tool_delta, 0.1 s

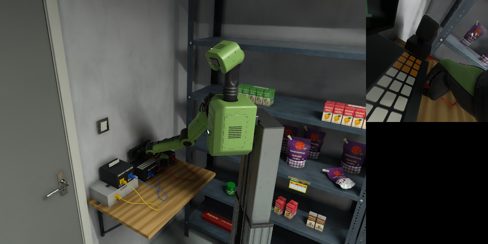R -137 1007 1641, 0 100 3, 67 -2 74, 10, tips 15 38 123, 21 65 126, 4 62 125, -13 58 121. Base. Camera 1057, 0 38 93, 100 -1 0

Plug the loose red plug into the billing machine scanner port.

R495501500499500500490t502516494i499484494m501493497r500497499 B500500500
